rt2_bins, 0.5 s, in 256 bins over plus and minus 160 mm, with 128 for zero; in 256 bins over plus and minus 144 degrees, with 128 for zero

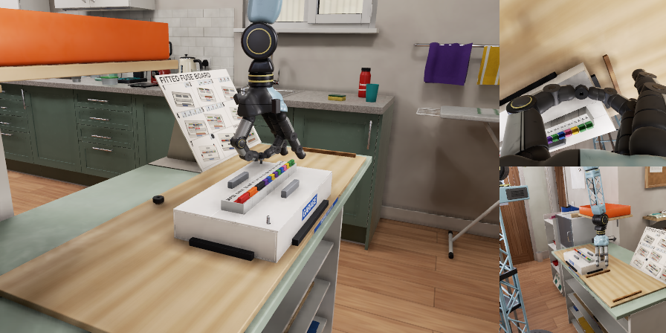R 485 -402 84, -4 -2 -100, -85 -52 5, 19, tips 0 -24 157, 30 95 176, 0 18 159, -30 103 173. Camera 584 564 352, -7 -96 -29, -100 7 2

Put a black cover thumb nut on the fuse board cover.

0 129 128 124 128 128 128 249 128 128 128 128 128 128 128 128 128 128 128 128
